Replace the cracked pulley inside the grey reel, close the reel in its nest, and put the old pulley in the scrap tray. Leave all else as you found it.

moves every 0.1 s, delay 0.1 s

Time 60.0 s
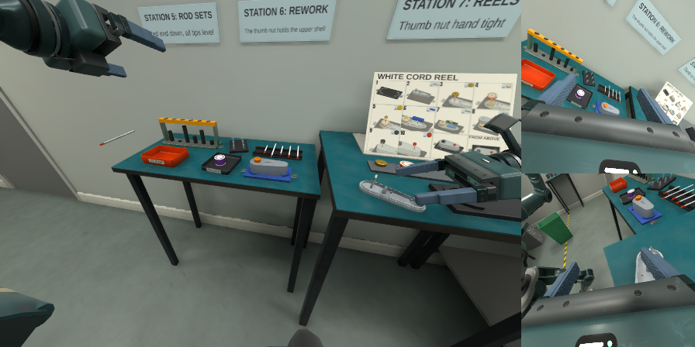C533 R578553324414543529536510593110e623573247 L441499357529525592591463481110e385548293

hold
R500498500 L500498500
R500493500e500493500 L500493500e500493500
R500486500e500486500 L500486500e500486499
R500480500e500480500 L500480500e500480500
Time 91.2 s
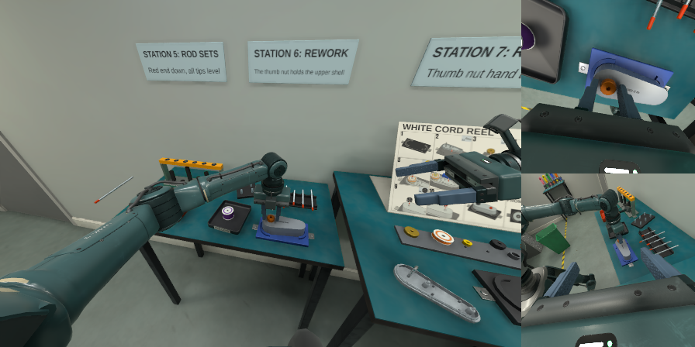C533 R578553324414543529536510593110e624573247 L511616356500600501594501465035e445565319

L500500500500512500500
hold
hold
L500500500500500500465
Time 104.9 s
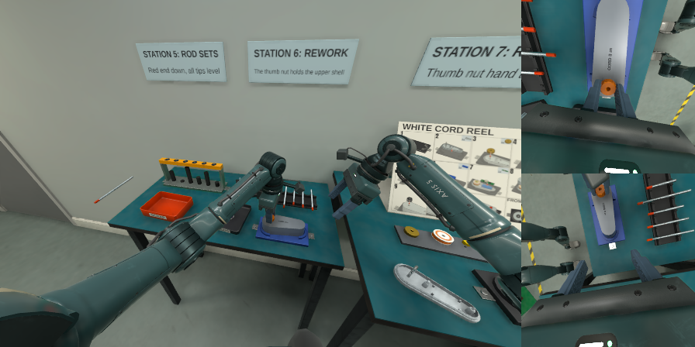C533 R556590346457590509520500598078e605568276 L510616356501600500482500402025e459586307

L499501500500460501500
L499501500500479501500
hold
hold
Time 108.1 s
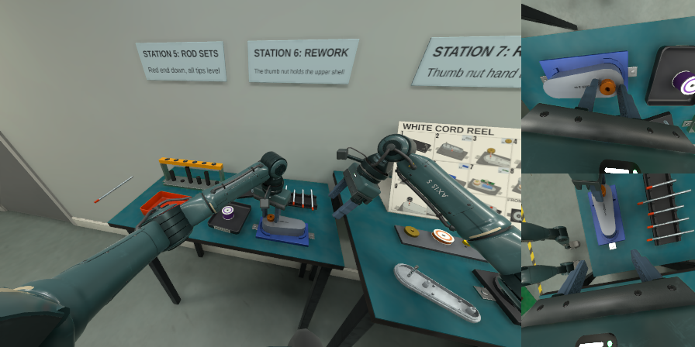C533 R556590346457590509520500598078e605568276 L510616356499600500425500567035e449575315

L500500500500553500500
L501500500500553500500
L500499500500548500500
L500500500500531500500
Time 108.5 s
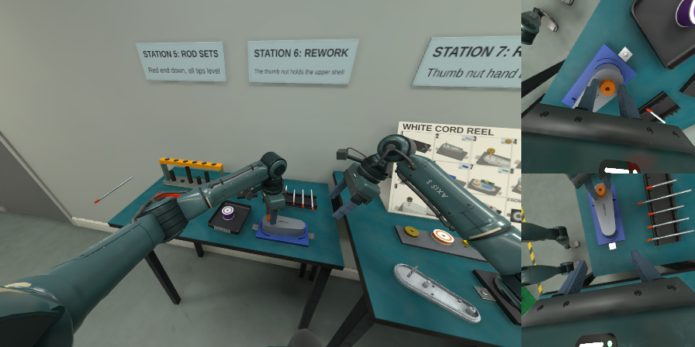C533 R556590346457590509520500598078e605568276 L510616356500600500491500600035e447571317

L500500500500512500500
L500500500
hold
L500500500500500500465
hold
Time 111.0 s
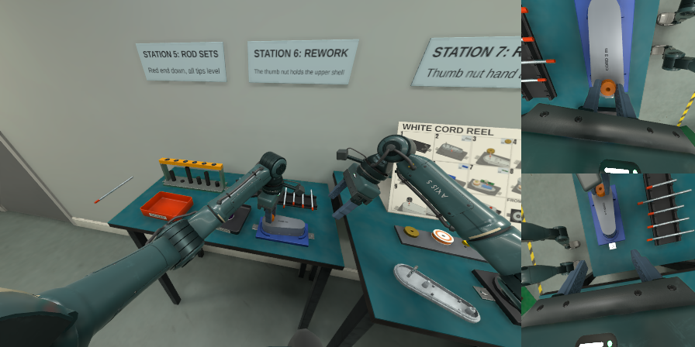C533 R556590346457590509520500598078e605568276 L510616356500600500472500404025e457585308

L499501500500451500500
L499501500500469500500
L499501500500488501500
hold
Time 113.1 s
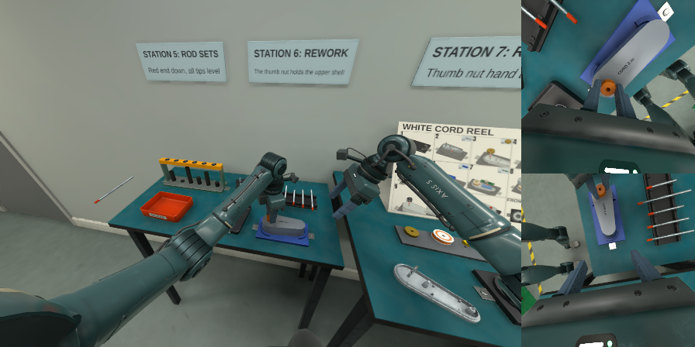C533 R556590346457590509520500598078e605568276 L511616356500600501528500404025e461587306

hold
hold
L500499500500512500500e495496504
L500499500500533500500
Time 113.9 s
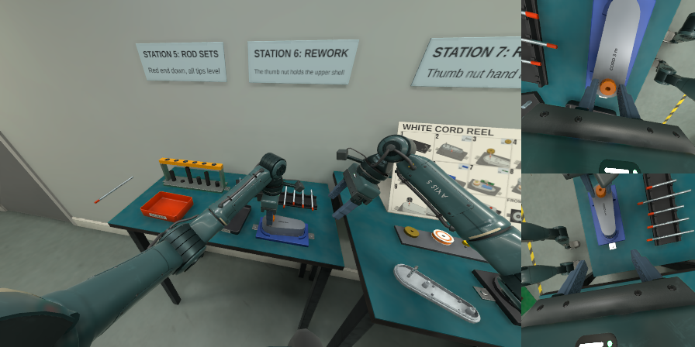C533 R556590346457590509520500598078e605568276 L511616356500600500459500409034e456584309

L500500500499555500500e489488509
L500500500499554500500
L500499501500555500500
L500500500500555500500
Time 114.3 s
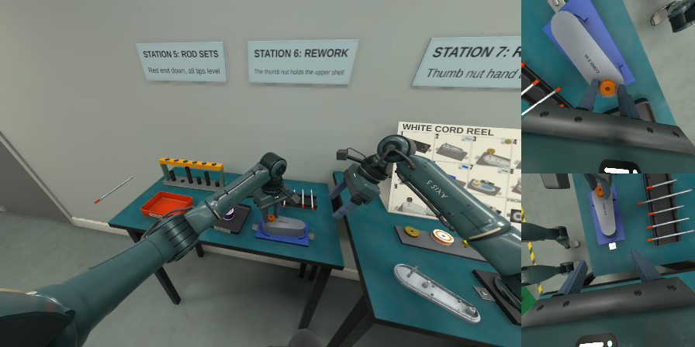C533 R556590346457590509520500598078e605568276 L510616356500600500406500466034e452579313

L500500500500554500500
L500500500500555500500
L500499500500555500500
L500499500500555501500
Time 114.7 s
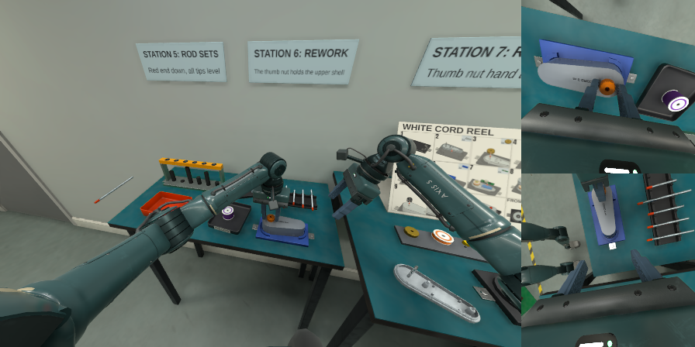C533 R556590346457590509520500598078e605568276 L510616356500600500410500544034e449576315

L500500501500554501500
L500500500500554500500
L500500500500555500500e493489505
L500500500500555500500
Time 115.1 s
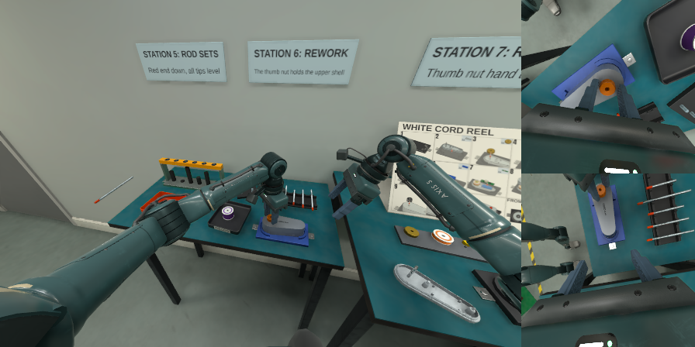C533 R556590346457590509520500598078e605568276 L510616356500600500469500595034e447572317

L500500501500554500500
L500500500500555500500
L500500500500555501500
L500500500500555501500
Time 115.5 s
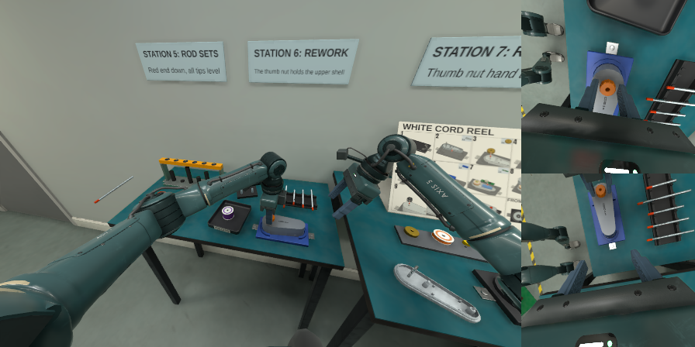C533 R556590346457590509520500598078e605568276 L510616356500600500546500589034e446568318

L500499500500554500500
L499500500500555500500
L499500500501555500500
L500500500500555500500
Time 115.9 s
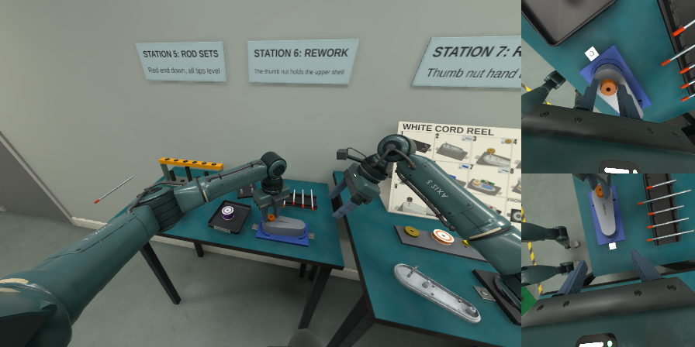C533 R556590346457590509520500598078e605568276 L510616356500600500596500529034e445566319

L501499500500555500500
L500500500500554500500e498491503
L500500500500543500500
L500500500500522500500
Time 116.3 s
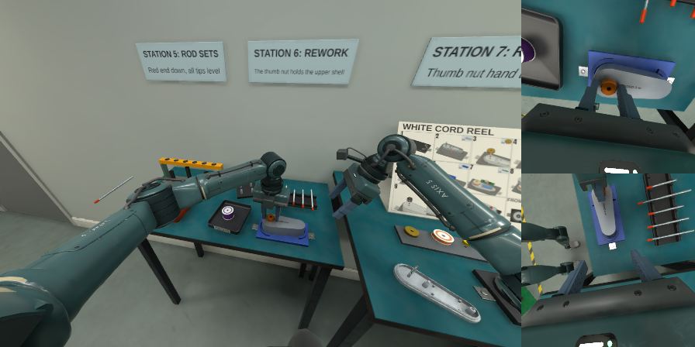C533 R556590346457590509520500598078e605568276 L510616356500600500588500453034e444562320

L500500500
hold
hold
L500500500500500500466
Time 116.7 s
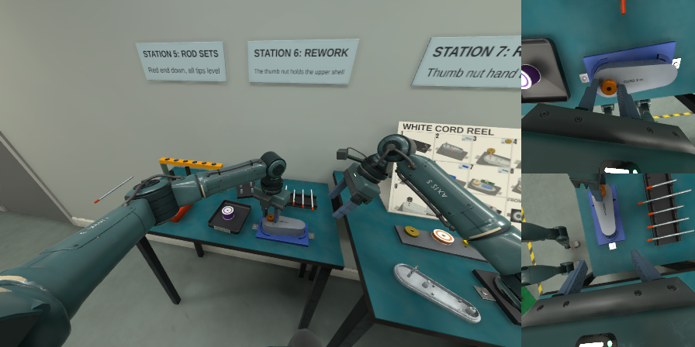C533 R556590346457590509520500598078e605568276 L510616356500600500583500444034e444562320

hold
hold
hold
L499500500500487500500
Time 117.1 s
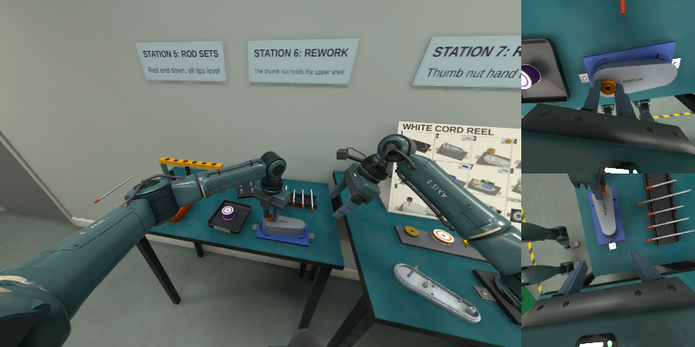C533 R556590346457590509520500598078e605568276 L510616356500600500583500443025e444562320

L500500500500465500500
L500500500500449500500
L500501500500444500500
L500500500500443500500
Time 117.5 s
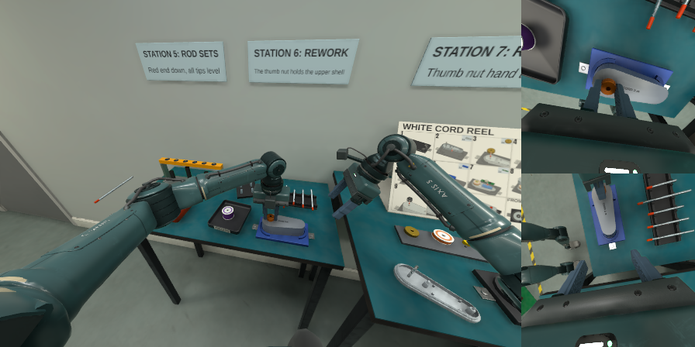C533 R556590346457590509520500598078e605568276 L510616356500600500600500503025e444565319

L500500500500442500500
L500501500500443500500e502505498
L499501500500443500500
L499500501500443500500
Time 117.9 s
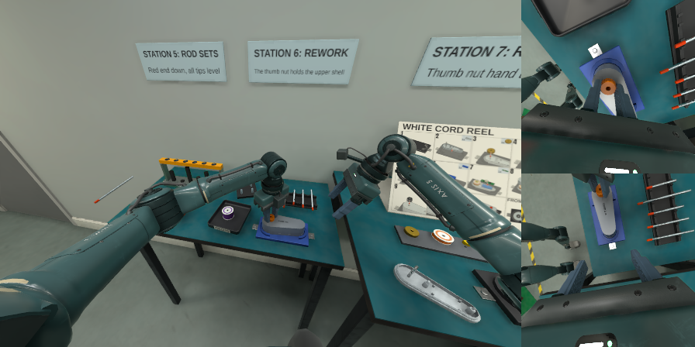C533 R556590346457590509520500598078e605568276 L510616356500600500565500576025e445568318

L499501500500442500500
L499501500500442500500
L499501500500442500500
L500501500500443500500
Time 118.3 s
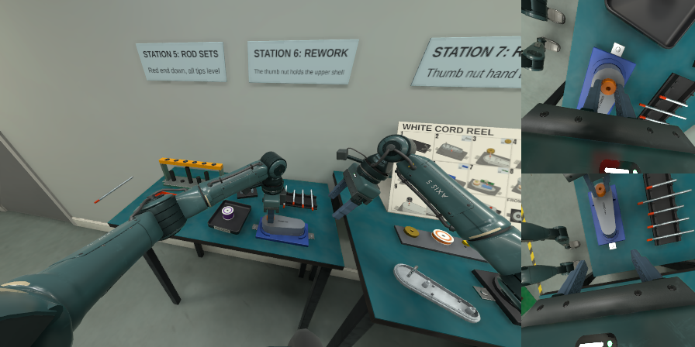C533 R556590346457590509520500598078e605568276 L510616356500600500487500599025e447571317

L500501500500443500500e503507497
L499501500500443500500
L499500500500443500500
L500501500500442500500
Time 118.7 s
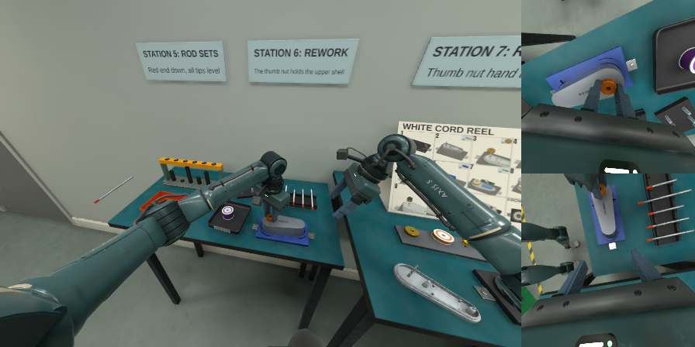C533 R556590346457590509520500598078e605568276 L510615356500600500418500557025e449575315

L500501500500443500500
L500500500500443499500
L500500500500443499500
L500500500500442500500e506508494
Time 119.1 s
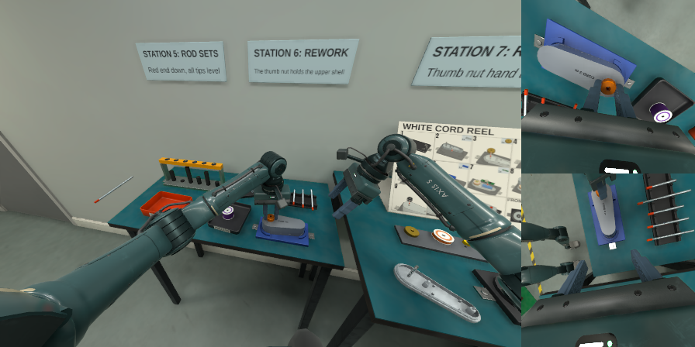C533 R556590346457590509520500598078e605568276 L510615356500600500403500477025e452579313

L500500499500443500500
L500500499500443500500
L500500500500443500500
L500500500500443500500
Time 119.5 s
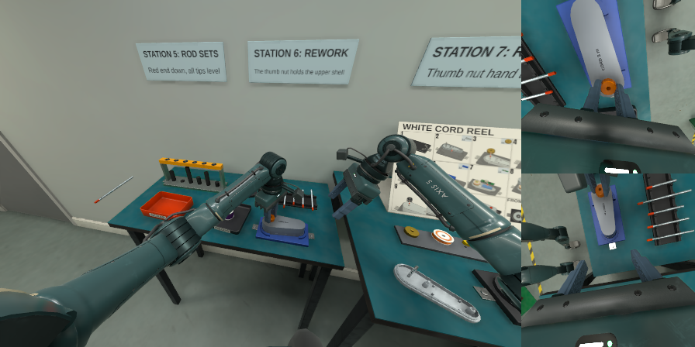C533 R556590346457590509520500598078e605568276 L510616356500600500452500412025e456583310

L500500500500443500500
L500500500500455500500e507506494
L500500500500477500500
L500500500
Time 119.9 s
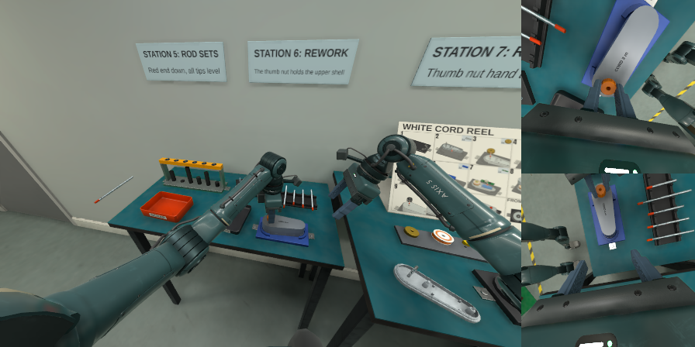C533 R556590346457590509520500598078e605568276 L510616356500600500511500401025e459586308

hold
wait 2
L499499500
L499498500
L499498500
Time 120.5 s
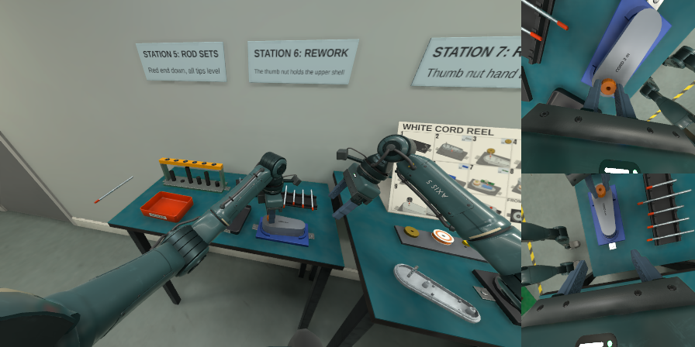C533 R556590346457590509520500598078e605568276 L510615356500600500511500401025e459586307

hold
hold
hold
R498500500 L498499501
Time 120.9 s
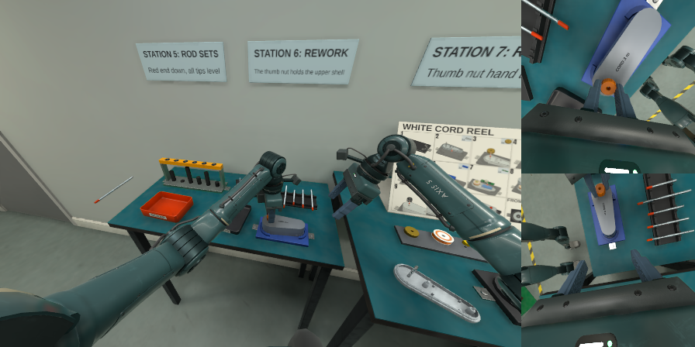C533 R556590346457590509520500598078e605568276 L510615356500600500511500401025e459586308

R489502502 L491491503500502500500
R478505505 L480483505500504500500e481492509
R468513507 L465486509500510500500e465490510
R463521508 L452494512500516500500e451488509
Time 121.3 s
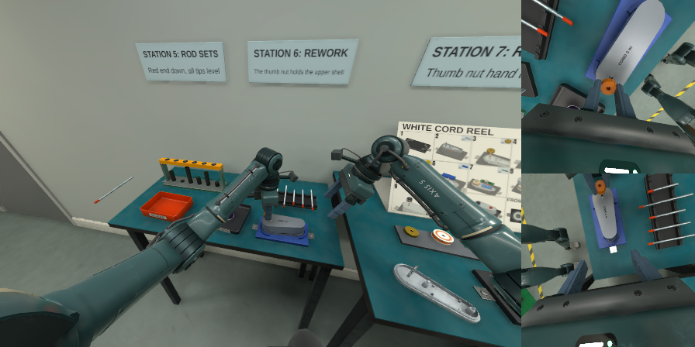C533 R549591347457590509520500598078e601569279 L504610357500600500507500400025e451583310

R460526509 L446498514500519500500e444483508
R459526509 L444499514500520500500e442478506
R460525509 L445499514500520500500e446476502
R462525508 L445500514500519500500e455481497
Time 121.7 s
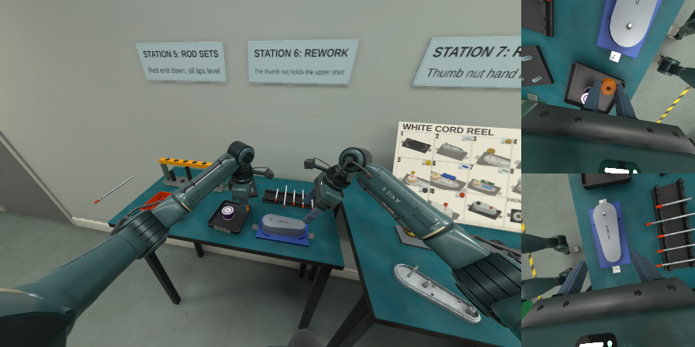C533 R533602351457590509520500598078e590573283 L482610363500600500479500402025e427575313

R470522506 L445500514500519500500e463486493
R481518504 L446500513500519500500
R492511502 L446501513500519501500
L447505513500520501500
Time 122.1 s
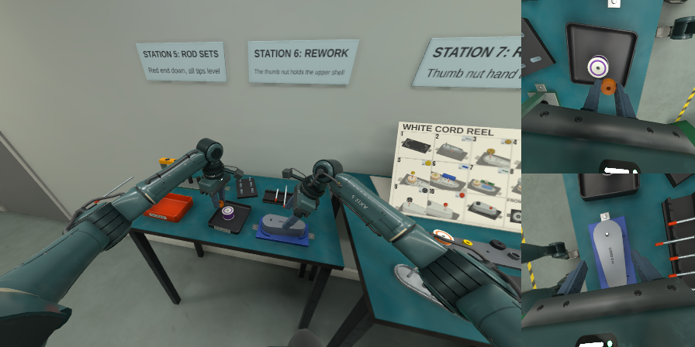C533 R522611353457590509520500598078e583576285 L458610369500600500452501412025e413570309

R500500500 L455518512500519500500
L464532509500518500500
L477541506500515501500
L486541504500512501500
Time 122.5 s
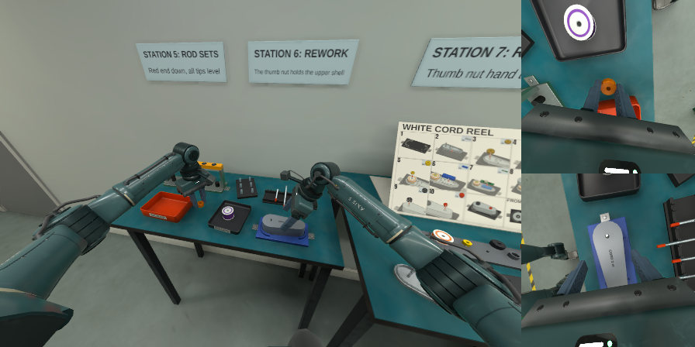C533 R521611353457590509520500598078e583576285 L441619374500600500431500428025e408571306

L495531502500507500500
R500500500 L498518500501503500500
L500507500
hold
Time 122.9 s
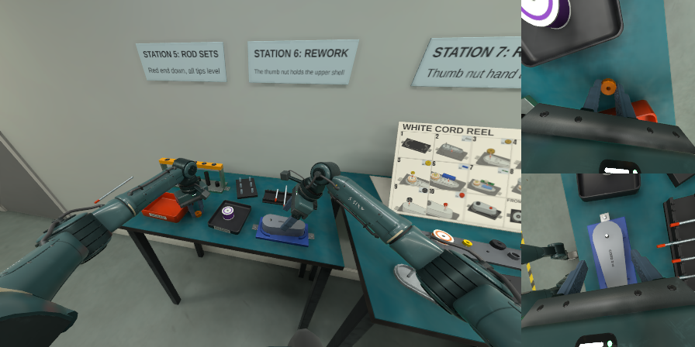C533 R521611353457590509520500598078e583576285 L438631374500600500424500435025e409574305

L500502500
hold
L500502500499500500514
hold
hold
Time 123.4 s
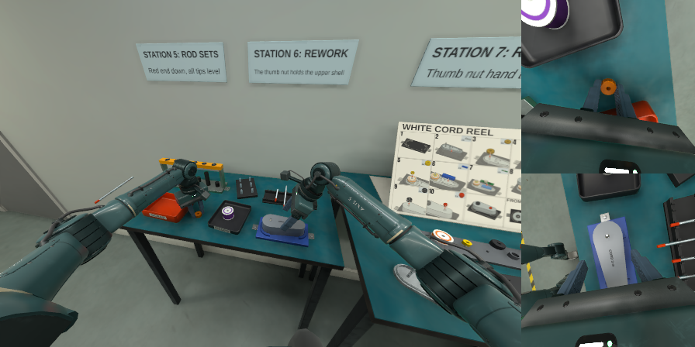C533 R521611353457590509520500598078e583576285 L438631374500600500424500435035e409574305

hold
R500502500 L500498500
R500512502 L500492500
R501523504 L500484500
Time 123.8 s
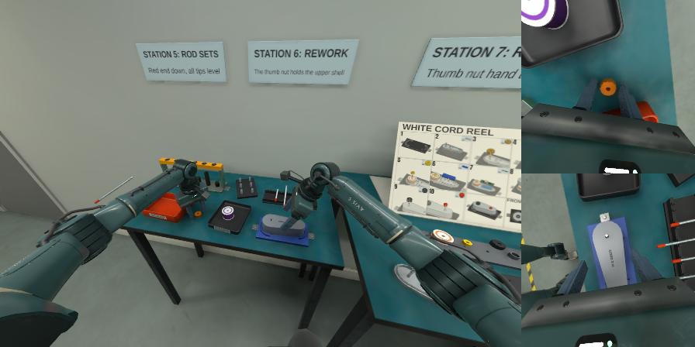C533 R521613354457590509520500598078e583577285 L438630374500600500424500435039e409574305

R501525504 L500482500
R500521502 L500484500
R500513500 L500491500
hold
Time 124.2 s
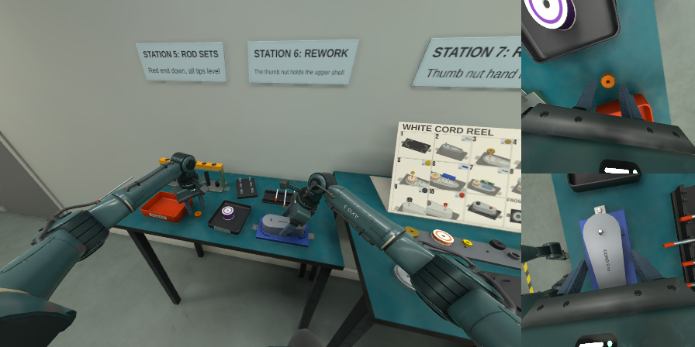C533 R521622355457590509520500598078e581579284 L438624374500600500424500435039e408572306

L501500500
hold
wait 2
L500500499
hold
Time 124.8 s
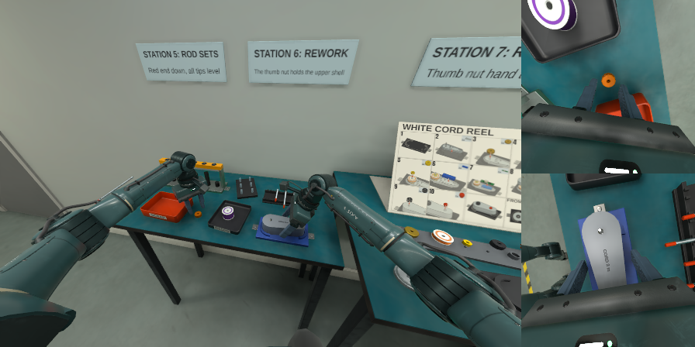C533 R521622355457590509520500598078e581579284 L439624374500600500424500435039e408572306

hold
hold
R500500500500500500473
hold
hold
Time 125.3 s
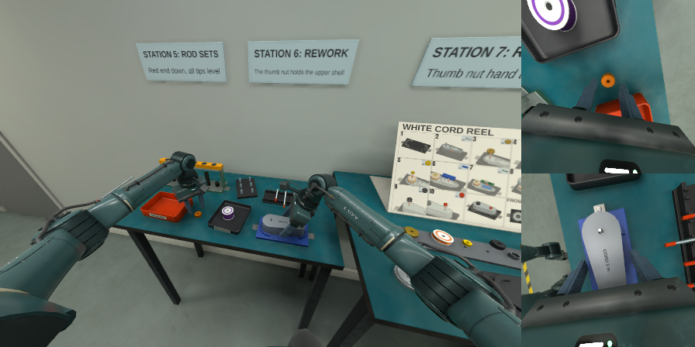C533 R521622355457590509520500598069e581579284 L439624374500600500424500435039e408572306

hold
hold
R500500500500500500497
hold
hold
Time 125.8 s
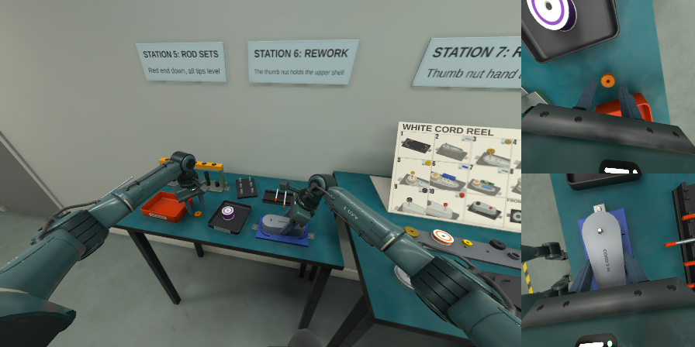C533 R521622355457590509520500598052e581579284 L439624374500600500424500435039e408572306

R500499500500500500496
R500495500500500500509
R500494500500500500490
R500497500500500500509
R500500500500500500510
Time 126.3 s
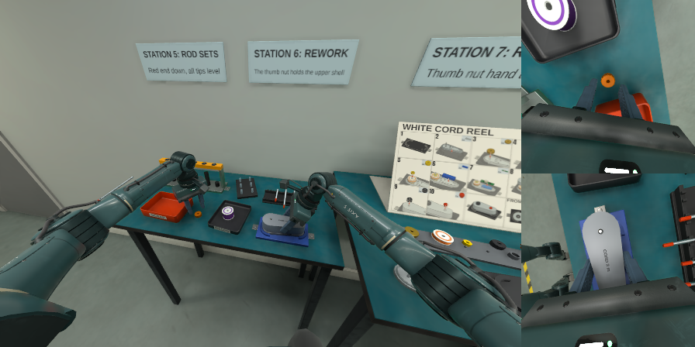C533 R521620355457590509520500598051e581579284 L439624374500600500424500435039e408572306

hold
R500500500500500500491
hold
hold
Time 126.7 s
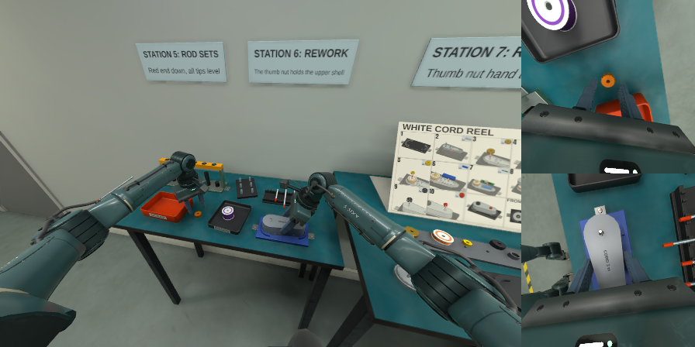C533 R521620355457590509520500598053e581579284 L439624374500600500424500435039e408572306

R500503500500500500516
R501506500
hold
R500502500
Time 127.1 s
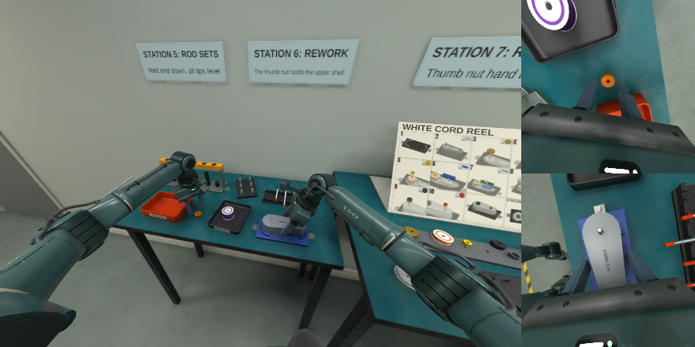C533 R522622355457590509520500598069e581579284 L439624374500600500424500435039e408572306

hold
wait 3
R500500500500500500482
hold
hold
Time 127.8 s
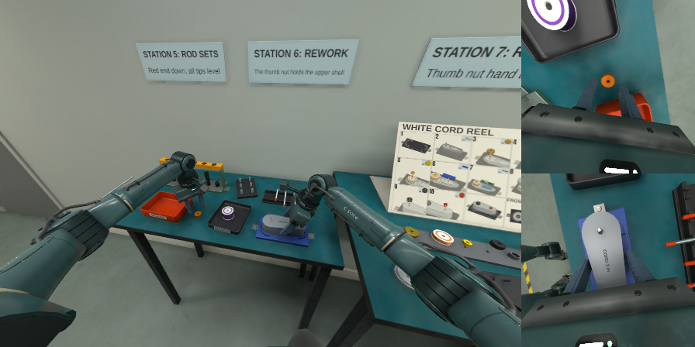C533 R522622355457590509520500598055e581579284 L439624374500600500424500435039e408572306

hold
R500498500
R500495500
R500494500
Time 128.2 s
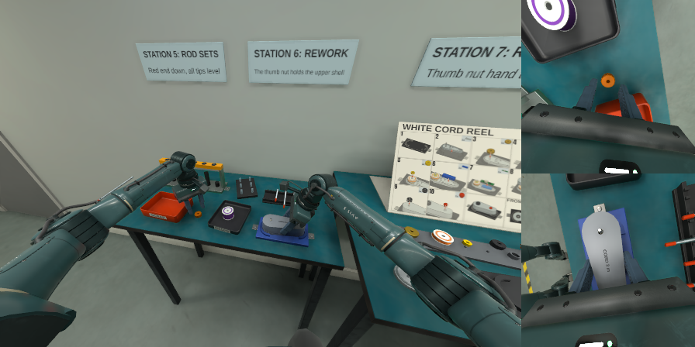C533 R522621355457590509520500598052e581579284 L439624374500600500424500435039e408572306

hold
hold
hold
R500489500 L500500500500523500500
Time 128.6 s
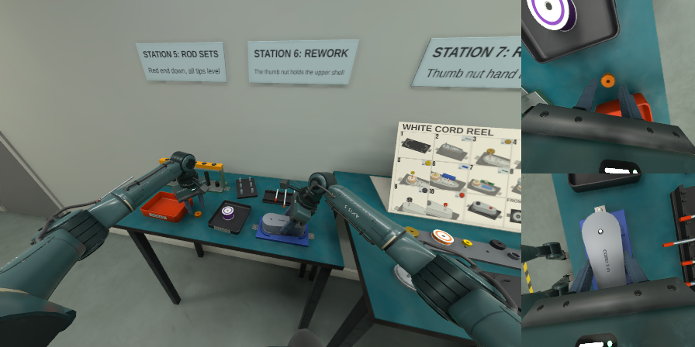C533 R522620355457590509520500598052e581579284 L439624374500600500424500435039e408572306

R500478500 L500500500500546500500
R500473500 L500500500500556500500
R500478500 L500500500500553500500
R500487500 L500499501500535500500
